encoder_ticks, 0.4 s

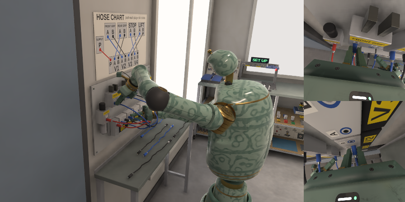R joints 48 16 -48 96 -149 23 -95, 604 62 200, 63 77 -2, 2 -3 -100, 18. L joints 131 46 -104 103 -124 86 -146, 601 222 345, 62 -1 -79, -1 -100 0, 12. Torso joints 282. Base. Camera -48 1267 773, 38 -87 -32, -91 -41 3
2591,2232,1498,3142,350,2309,971,18,3542,2567,863,3222,639,3025,385,12,282,0,0,2048

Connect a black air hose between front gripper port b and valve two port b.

2590,2232,1498,3143,349,2310,972,24,3543,2567,863,3224,640,3027,385,24,282,0,0,2048
